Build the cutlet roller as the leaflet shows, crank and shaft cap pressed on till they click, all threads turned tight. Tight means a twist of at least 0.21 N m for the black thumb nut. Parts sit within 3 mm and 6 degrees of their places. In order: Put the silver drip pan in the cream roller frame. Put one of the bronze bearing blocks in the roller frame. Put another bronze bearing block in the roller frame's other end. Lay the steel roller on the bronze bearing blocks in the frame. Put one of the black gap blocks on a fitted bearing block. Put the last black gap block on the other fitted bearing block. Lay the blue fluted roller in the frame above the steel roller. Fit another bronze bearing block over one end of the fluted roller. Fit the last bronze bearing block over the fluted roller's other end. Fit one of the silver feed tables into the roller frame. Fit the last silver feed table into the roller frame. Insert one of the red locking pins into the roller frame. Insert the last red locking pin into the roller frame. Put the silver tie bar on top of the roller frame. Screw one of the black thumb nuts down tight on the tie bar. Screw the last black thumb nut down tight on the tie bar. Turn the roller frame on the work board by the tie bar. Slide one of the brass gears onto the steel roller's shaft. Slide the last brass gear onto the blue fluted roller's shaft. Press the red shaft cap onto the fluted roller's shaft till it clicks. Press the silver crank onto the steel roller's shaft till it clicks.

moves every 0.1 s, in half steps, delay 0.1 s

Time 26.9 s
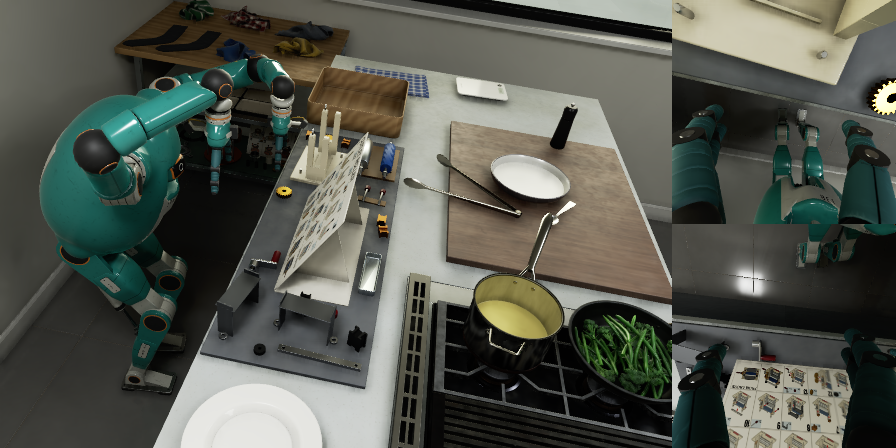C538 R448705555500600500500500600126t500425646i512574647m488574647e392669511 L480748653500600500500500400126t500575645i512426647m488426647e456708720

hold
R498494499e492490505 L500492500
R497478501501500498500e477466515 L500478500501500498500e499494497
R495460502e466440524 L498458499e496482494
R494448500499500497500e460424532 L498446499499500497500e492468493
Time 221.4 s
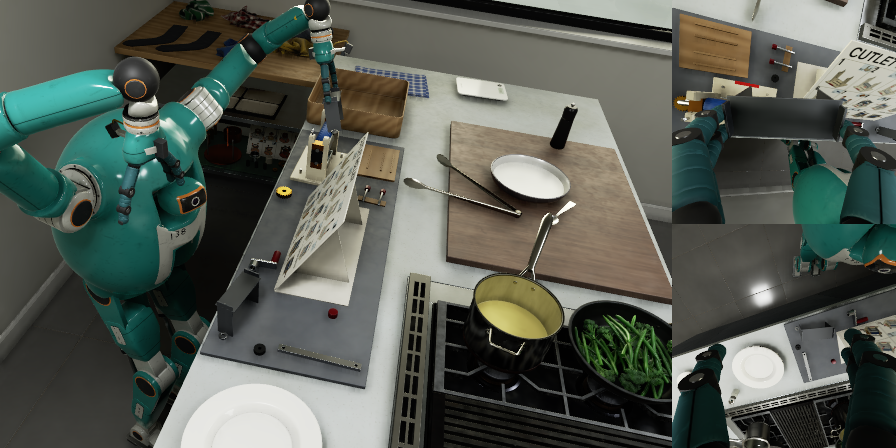C538 R431665471501600501543499590126t500425646i512574647m488574647e362635460 L514684641524594477490479403118t500568646i512433647m488433647e453677685

L485498535510504508500e491492501
L486498533510504508500e480482501
L483500530509504510500e477472500
L482500525511506510500e473468499
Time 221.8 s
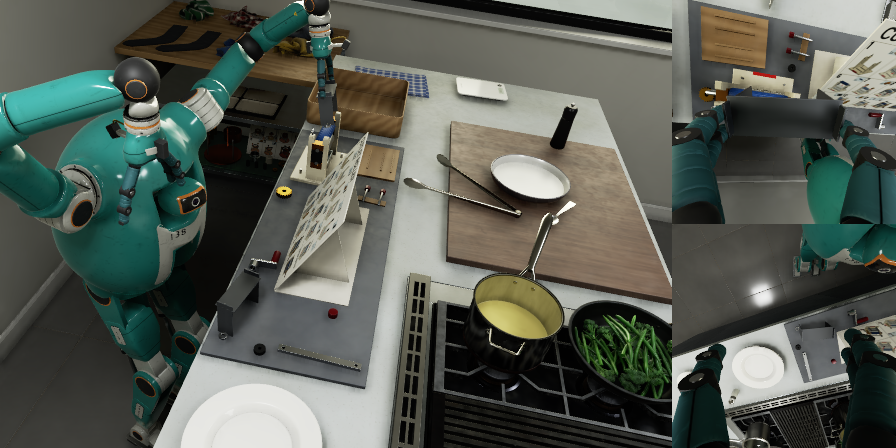C538 R431665471501600501543499590126t500425646i512574647m488574647e362635460 L510684649518597485488487402118t500568646i512433647m488433647e450676685

L482500525511508510500e472464496
L481502527512508513500e473462492
L479512528512508515500e469466493
L474530529512510515500e464470493
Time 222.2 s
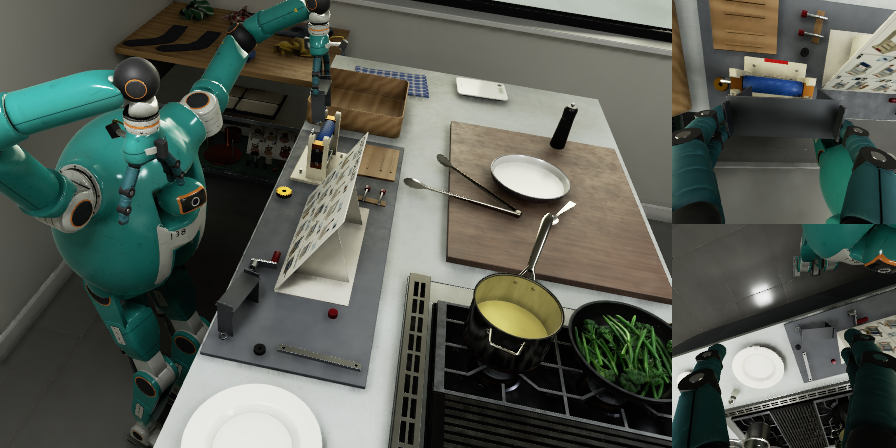C538 R431665471501600501543499590126t500425646i512574647m488574647e362635460 L506684656510599493484495401118t500568646i512433647m488433647e444668684

L478558524510510512500e453470493
L487584512505506508500e453474495
L493602506503502503500e460488498
L497612503e473506505
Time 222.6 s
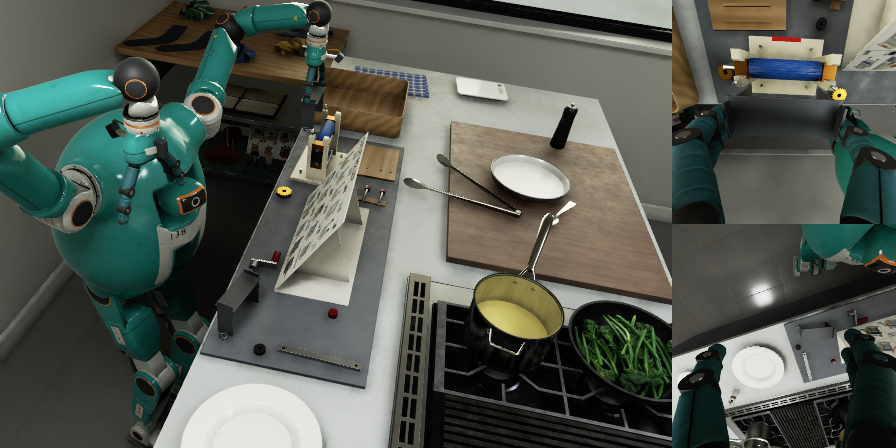C538 R431665471501600501543499590126t500425646i512574647m488574647e362635460 L502696660500600500478500402118t500568646i512433647m488433647e435662683

L500610500e485512507
L498596499
L498572499
L498546499
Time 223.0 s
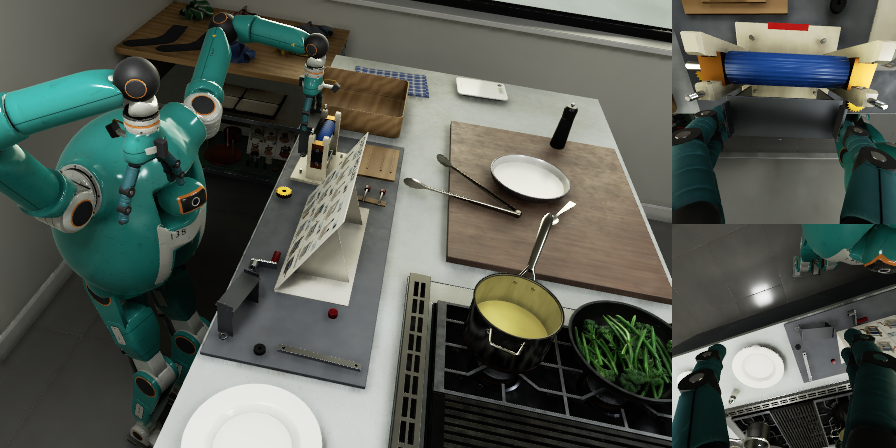C538 R431665471501600501543499590126t500425646i512574647m488574647e362635460 L502719661500600500478500402118t500568646i512433647m488433647e431663684

L500524500
L500510500
hold
L500500500
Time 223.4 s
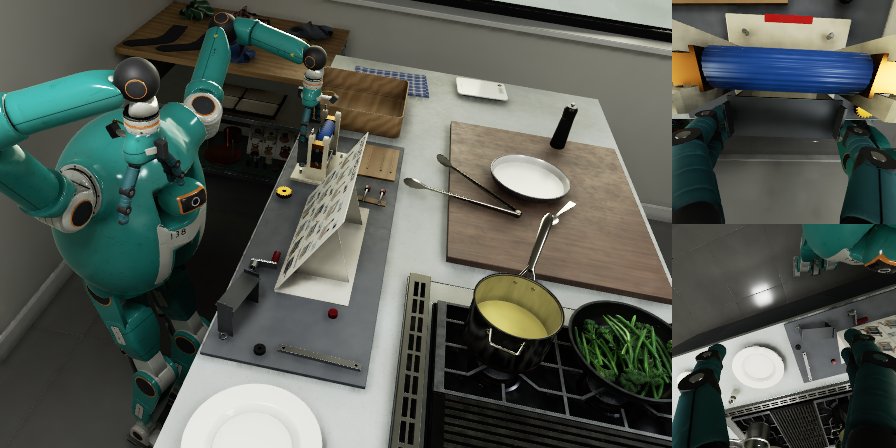C538 R431665471501600501543499590126t500425646i512574647m488574647e362635460 L501726660500600500478500402118t500568646i512433647m488433647e431663684

hold
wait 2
L498502499
L498506499
L498506499499502502500
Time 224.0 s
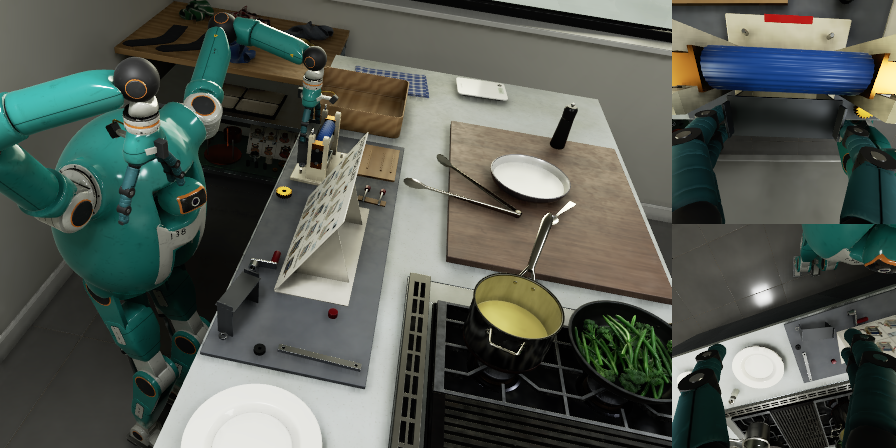C538 R431665471501600501543499590126t500425646i512574647m488574647e362635460 L501727660500600500478500402118t500568646i512433647m488433647e431663684

L496506499
hold
hold
L500500500
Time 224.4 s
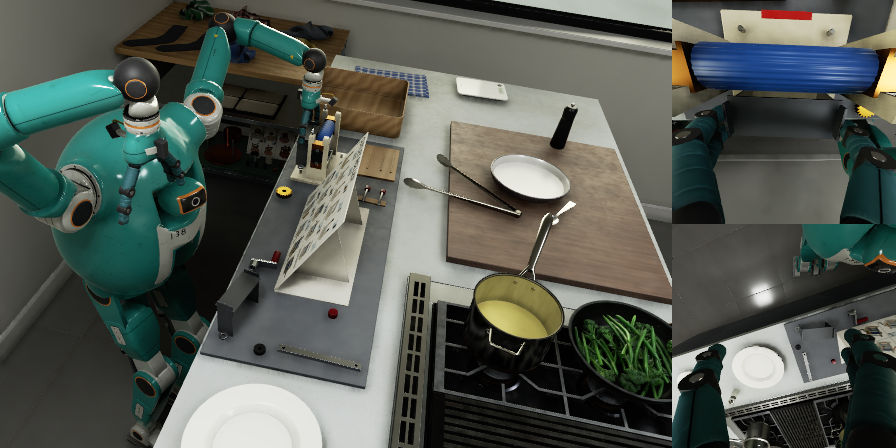C538 R431665471501600501543499590126t500425646i512574647m488574647e362635460 L501728660500600500477500403118t500568646i512433647m488433647e431663684

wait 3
L499502502
L499504502
L500506500503498499500
L500508500
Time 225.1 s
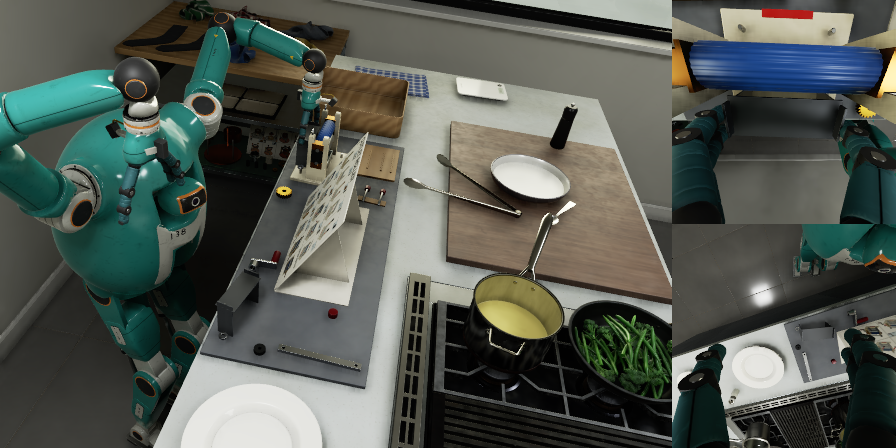C538 R431665471501600501543499590126t500425646i512574647m488574647e362635460 L501729661499600500477500403118t500568646i512433647m488433647e431663684

L500512500
L498514499
L500514500
L500512500
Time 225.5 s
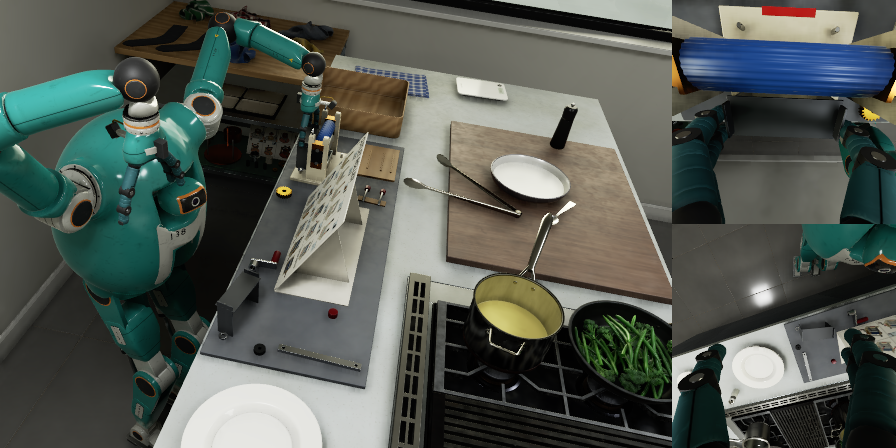C538 R431665471501600501543499590126t500425646i512574647m488574647e362635460 L501731660500600501478501402118t500568646i512433647m488433647e432663684

L500510500
L500506500
hold
hold
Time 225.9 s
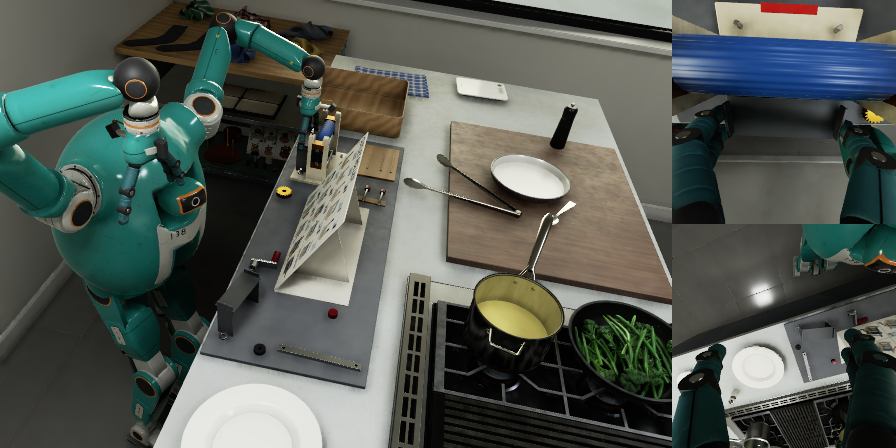C538 R431665471501600501543499590126t500425646i512574647m488574647e362635460 L501734660500600501478501402118t500568646i512433647m488433647e432663684

L500502500t500489503i500509502m500508502
Lt500501500i500500501m500500501
Lt500502500i500499500m500499500
L500502500500500500500t500502500i500498500m500498500
L500500500t500503500i500497500m500497500
Lt500503500i500496500m500496500
Lt500503500i500498500m500498500
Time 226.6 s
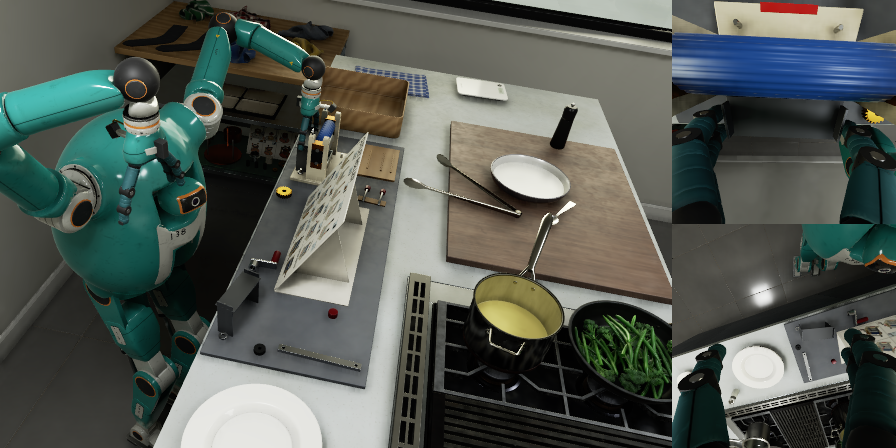C538 R431665471501600501543499590126t500425646i512574647m488574647e362635460 L501734660500600501478501402126t500572645i512428647m488429647e432663684

Li500499500m500499500
L500498500
L500492500
L500480500
L500466500
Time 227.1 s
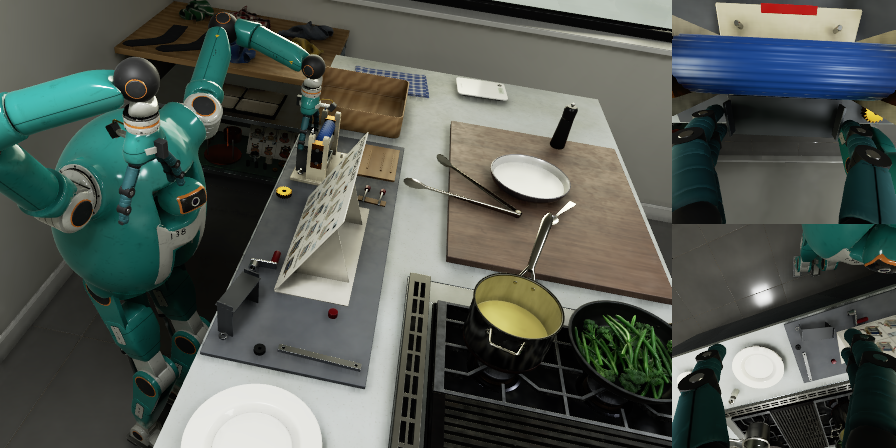C538 R431665471501600501543499590126t500425646i512574647m488574647e362635460 L501733660500600501478501402126t500575645i512427646m488427647e432663684

L500464500
L500470500
L500482500
L500492500
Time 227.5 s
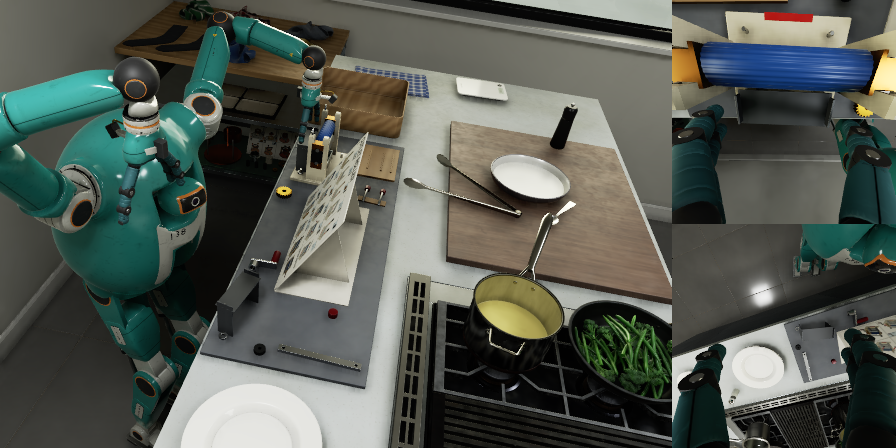C538 R431665471501600501543499590126t500425646i512574647m488574647e362635460 L501726660500600501478501402126t500575645i512427646m488427647e431662684

Le503508503
hold
hold
hold
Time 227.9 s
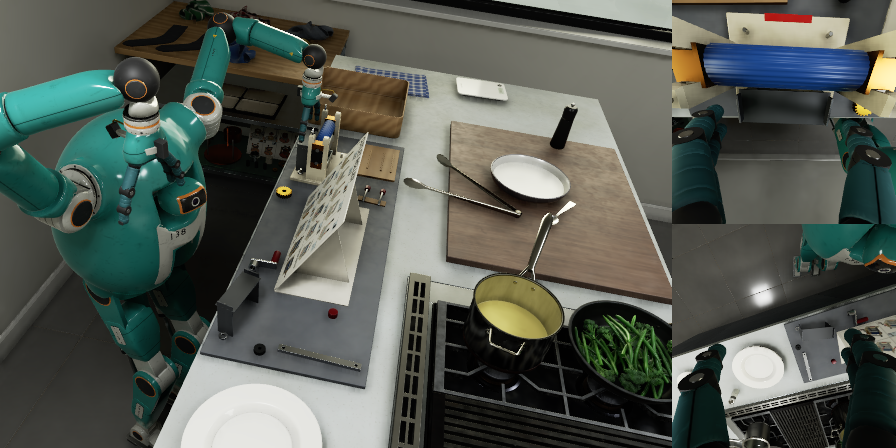C538 R431665471501600501543499590126t500425646i512574647m488574647e362635460 L501725660500600501478501402126t500575645i512427646m488427647e431663684

L497490490i500499500m500499500
L496478477
L494462457500502500500
L491450439
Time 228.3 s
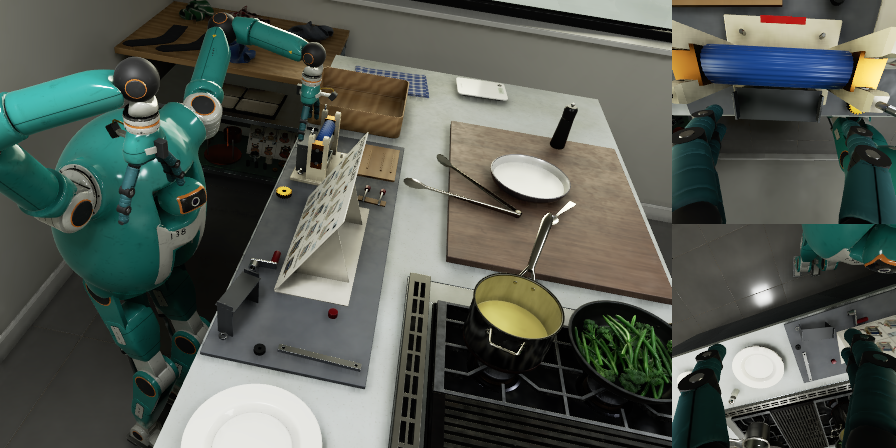C538 R431665471501600501543499590126t500425646i512574647m488574647e362635460 L500722657500600501478501402126t500575645i512425646m488426647e431663684

L487438420500502500500
L485432407
L484436400499502502500
L481448395499504502500
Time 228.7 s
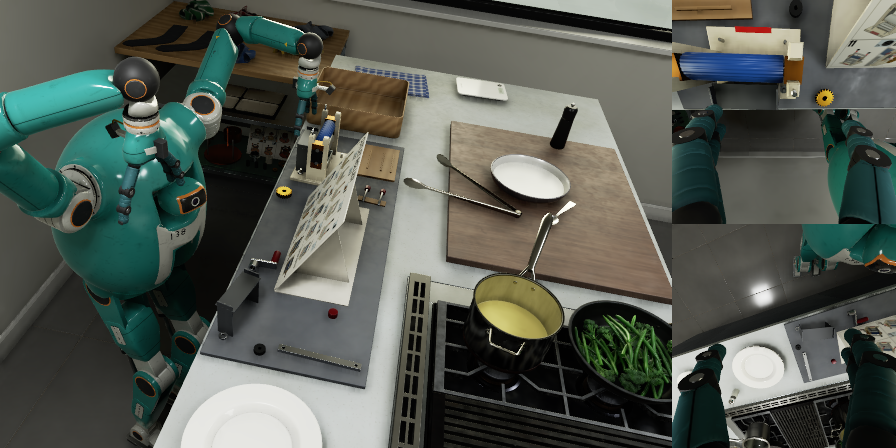C538 R431665471501600501543499590126t500425646i512574647m488574647e362635460 L497708639500600501477501403126t500575645i512425646m488426647e438663684

L479466390497504501500
L480482386497504501500
L480498382
L478510379500504500500e636538431
